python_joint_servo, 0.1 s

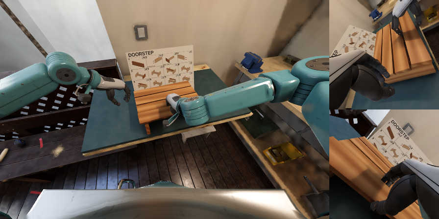R joints 94 27 -111 124 27 -74 97, 441 -33 163, 21 4 -98, 93 29 21, 46, tips 15 16 124, 21 77 125, 4 77 125. L joints 68 58 -62 117 76 -65 8, 450 190 217, 0 0 -100, -67 74 0, 22, tips 15 -28 124, 21 -65 125, 4 -65 125. Torso joints 404. Base. Head 0 52. Camera 115 0 579, 62 0 -78, 0 -100 0
right.servo_j([1.633, 0.465, -1.930, 2.172, 0.463, -1.296, 1.700])
right.gripper.move(0.046)
right.move_thumb(0.015, 0.016, 0.124)
right.move_index(0.021, 0.077, 0.125)
right.move_middle(0.004, 0.077, 0.125)
left.servo_j([1.190, 1.019, -1.085, 2.048, 1.331, -1.127, 0.136])
left.gripper.move(0.022)
left.move_thumb(0.015, -0.028, 0.124)
left.move_index(0.021, -0.065, 0.125)
left.move_middle(0.004, -0.065, 0.125)
torso.move(0.404)
base.move(0.000, 0.000, 0.000)
head.move(-0.002, 0.899)

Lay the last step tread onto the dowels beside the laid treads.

right.servo_j([1.625, 0.463, -1.933, 2.168, 0.453, -1.295, 1.702])
right.gripper.move(0.031)
right.move_thumb(0.018, 0.046, 0.116)
right.move_index(0.021, 0.056, 0.121)
right.move_middle(0.004, 0.066, 0.122)
left.move_thumb(0.015, -0.029, 0.125)
left.move_index(0.021, -0.065, 0.126)
left.move_middle(0.004, -0.066, 0.125)
head.move(0.000, 0.897)
